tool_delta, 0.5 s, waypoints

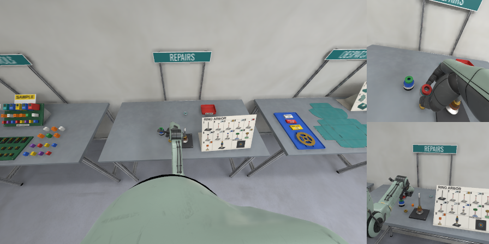R -119 801 541, -40 91 13, 27 -2 96, 21, tips 20 28 149, 20 82 150, 8 54 75, -14 51 67. Base. Head -18 51. Camera 954, 0 78 63, 100 0 0

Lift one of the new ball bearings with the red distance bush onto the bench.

R548466605504501490484t502513497i502487497m500500500r500500500 B500500500
